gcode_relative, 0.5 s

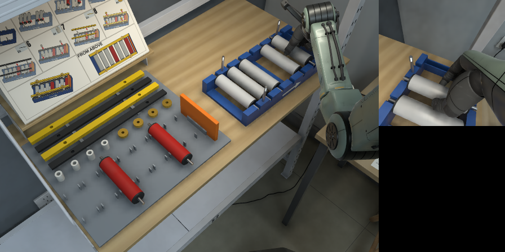R 675 -63 63, 23 29 -93, 57 -81 -11, 17, tips 20 32 148, 20 82 150, 8 54 76, -14 52 67. Base. Camera -195 378 855, 60 -7 -80, -12 -99 -1

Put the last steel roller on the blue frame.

G91 G1 X-0.5 Y0.2 Z-13.4 A0.0 B0.0 C0.0 S2.5
